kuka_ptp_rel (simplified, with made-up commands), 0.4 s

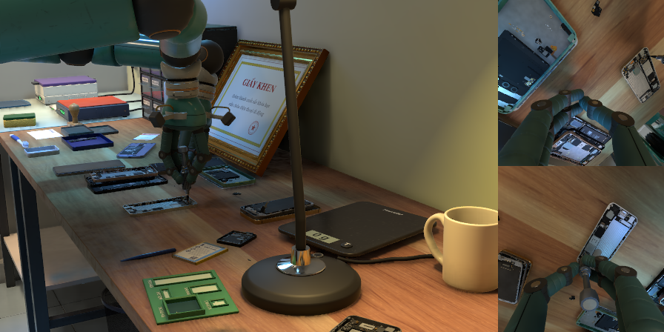R joints 118 54 -93 101 96 -74 -51, 509 -101 65, 1 -1 -100, -51 86 -1, 3, tips 0 -9 145, 12 9 146, -12 13 145. L joints 105 34 -73 58 -79 91 -91, 563 42 38, -28 -12 -95, -70 -65 29, 0, tips 0 6 145, 12 -4 146, -12 -3 146. Torso joints 381. Base. Camera 71 -1256 391, 43 87 -25, 90 -45 -2

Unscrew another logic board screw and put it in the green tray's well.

R: PTP_REL {A1 -0.10, A2 0.28, A3 0.07, A4 0.15, A5 -0.06, A6 0.07, A7 -0.37}
R: GRIP(0.0)
R: SET_thumb({thumb_x 0.0, thumb_y -6.8, thumb_z 4.0})
R: SET_index({index_x 0.0, index_y 5.7, index_z 3.0})
R: SET_middle({middle_x 0.0, middle_y 3.9, middle_z 2.9})
